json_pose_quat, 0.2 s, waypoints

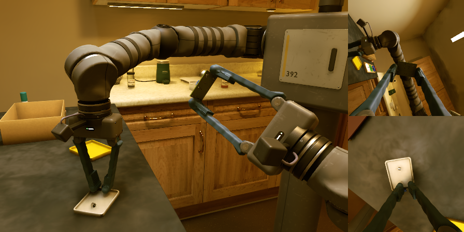R 698 -189 23, 0 0 -100, 56 -83 0, 12. L 594 19 254, 1 -94 35, -42 31 85, 48. Camera 940 292 345, -66 -69 -30, -72 69 1
{"right": {"position": [0.698, -0.189, 0.023], "rotation": [0.001, -0.956, -0.293, 0.000], "gripper": 0.012}, "left": {"position": [0.594, 0.019, 0.254], "rotation": [0.802, 0.558, -0.117, 0.180], "gripper": 0.048}}

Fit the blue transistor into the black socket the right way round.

{"right": {"position": [0.698, -0.189, 0.024], "rotation": [0.002, -0.956, -0.292, 0.000], "gripper": 0.018}, "left": {"rotation": [0.801, 0.558, -0.117, 0.180], "gripper": 0.039}}
